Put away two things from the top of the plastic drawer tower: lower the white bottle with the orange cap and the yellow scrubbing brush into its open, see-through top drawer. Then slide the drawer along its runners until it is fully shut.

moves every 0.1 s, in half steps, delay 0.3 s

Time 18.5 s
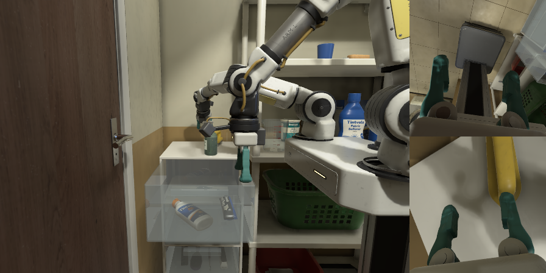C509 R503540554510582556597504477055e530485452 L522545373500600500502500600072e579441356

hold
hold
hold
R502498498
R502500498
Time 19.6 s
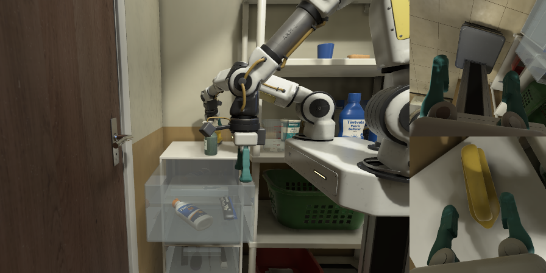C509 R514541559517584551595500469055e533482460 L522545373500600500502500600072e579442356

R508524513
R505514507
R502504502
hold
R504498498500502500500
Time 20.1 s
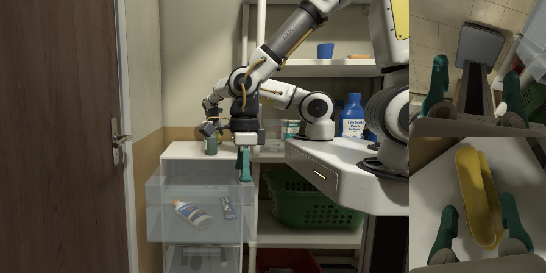C509 R516551565517584551595499469055e533488466 L522545373500600500502500600072e579442356

R504498498500502500460
R502496498500500500460
R502496498500500500460
hold
R502498500500500500460
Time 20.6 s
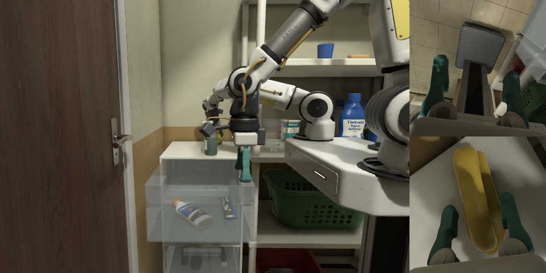C509 R516552565517584551595499469055e533489466 L522545373500600500502500600072e579442356

R502498500500500500477
hold
hold
R503490496
R505478493
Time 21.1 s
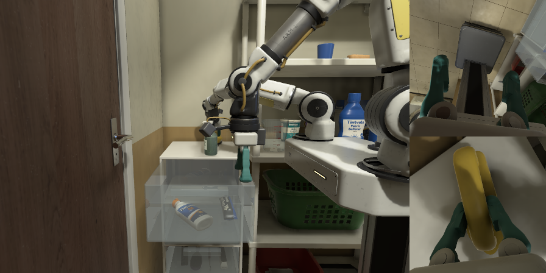C509 R516551565517584551595499469020e533489467 L522545373500600500502500600072e579442356

R507464491
R507460489
R505468489
R503482494
hold
hold
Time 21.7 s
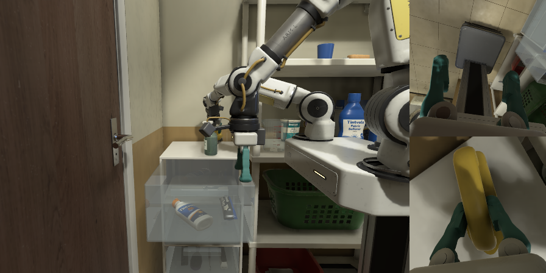C509 R517546564517584551595499469020e533485465 L522545373500600500502500600072e579442356

hold
R504496498
hold
R493496493502498502500
R476492483502496502500
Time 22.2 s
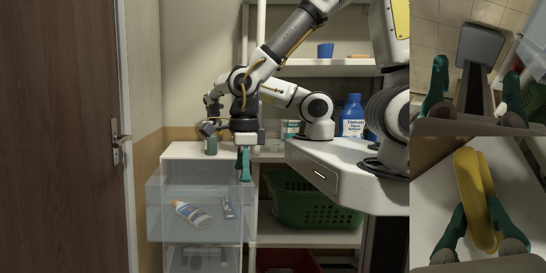C509 R517544563518584551595499469020e533484464 L522545373500600500502500600072e579442356

R451488466502490500500
R427484450504486500500
R412482436504482500500
R406480427504480500500
R412478420504476502500e489496443
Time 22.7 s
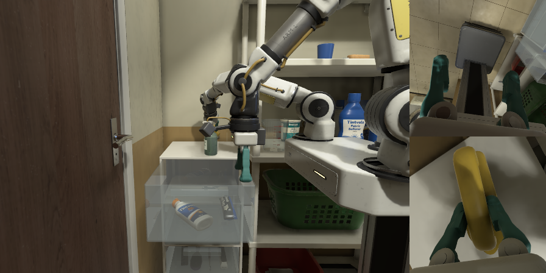C509 R510543559515584553596500473020e532484461 L522545373500600500502500600072e579442356

R417478415504476502500e492496438
R426482406504474502500
R435486399504472500500
R448492391502470502500
R464498388502470502500
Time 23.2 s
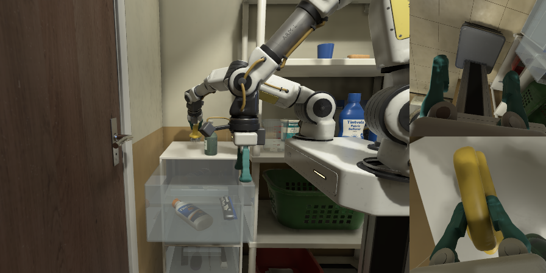C509 R487539540504581558600501492020e530483448 L522545373500600500502500600072e579441356

R480504384502470502500
R494508382502470502500
R506512380502470502500
R512516382500468502500
R516524385500468500500
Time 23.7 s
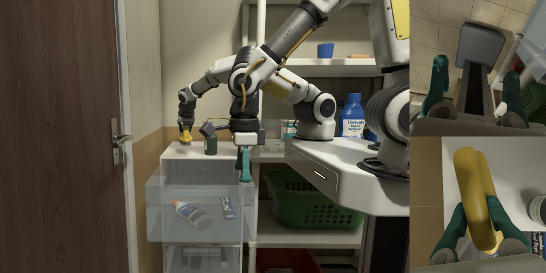C509 R477539512487580559598502519020e534476428 L522545373500600500502500600072e579442356

R521536389498466500500
R524552400498468498500
R526572418496468498500
R528590446496470497500
R528602479495474495500
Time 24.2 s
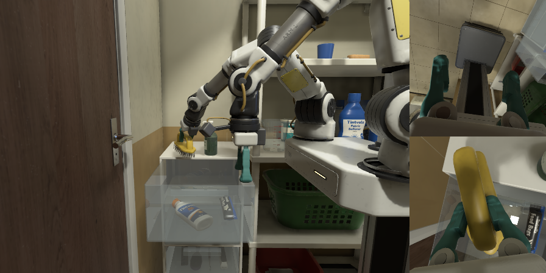C509 R480545483469579553589503546020e547466412 L522545373500600500502500600072e579442356

R529606509495478493500
R530608531495478493500
R532604545495480495500
R531600553496480497500
R526594551496484498500
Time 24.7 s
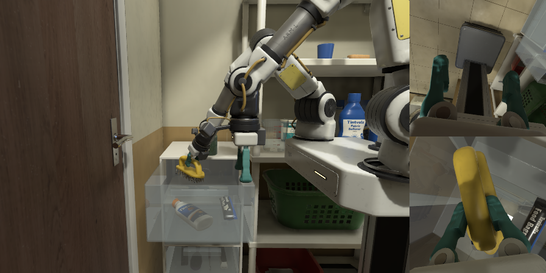C509 R487570475462582543576501565020e545465419 L522545373500600500502500600072e579442356

R520588548496488498500
R515578540496494498500
R510566533498498500500
R505548524
R504530514
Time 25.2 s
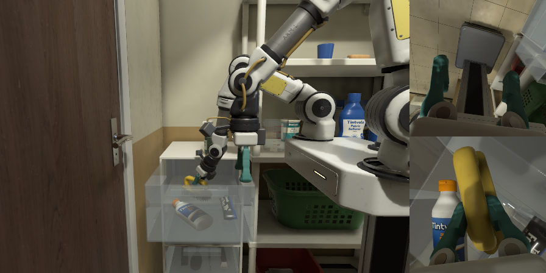C509 R492595487459584535565501576020e533476446 L522545373500600500502500600072e579441356

R503514508500500500529
hold
hold
hold
hold
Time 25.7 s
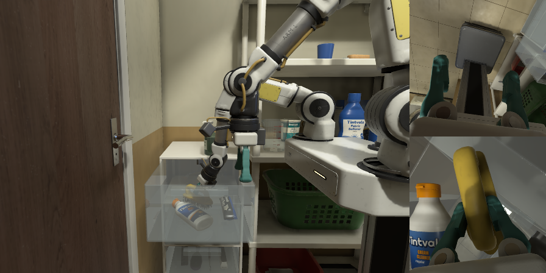C509 R493605491459584534565501576020e529486453 L522545373500600500502500600072e579441356

hold
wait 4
R504486498 L499510508
R505470495 L494526521
R505448489 L488546536
R498428482 L482560549500500500470
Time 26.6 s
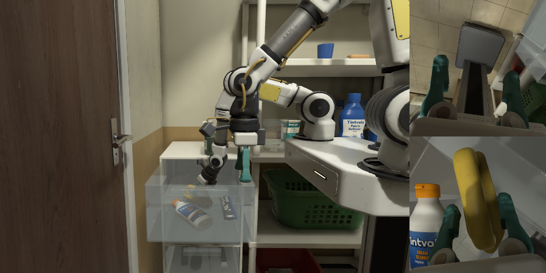C509 R493605491459584534565501576049e529486454 L522545373500600500502500600072e579442356

R483414474498500500500 L481568557
R466404468 L481572561500500502460
R454398471496500500500 L481572561500500502460
R451392478 L483570560500500502460
R449392498 L483568560500500502460
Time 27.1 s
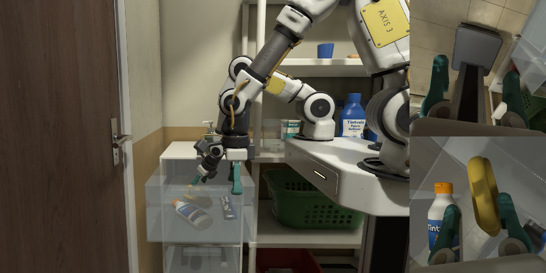C509 R492591488458585534565502576049e534474450 L518557383501600500501500600072e566446362

R450394516 L485564560500500502468
R452400540 L488550552
R455408558502500500517 L492532537
R456414572 L498514520
R461422573504500500523 L501504506502500502500
